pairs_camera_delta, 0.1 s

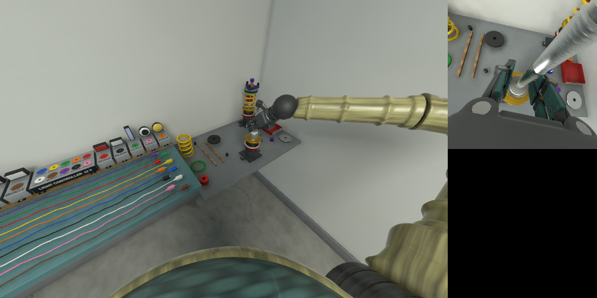R 155 -120 759, -29 14 95, 90 -30 32, 37. Base. Camera 1343, 0 -74 -67

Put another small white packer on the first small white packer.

position x=+0 y=+1 z=+0 rotation rx=-0.1 ry=+0.0 rz=+0.0 grip=+16 | base forward=+0 left=+0 turn_left=+0.0
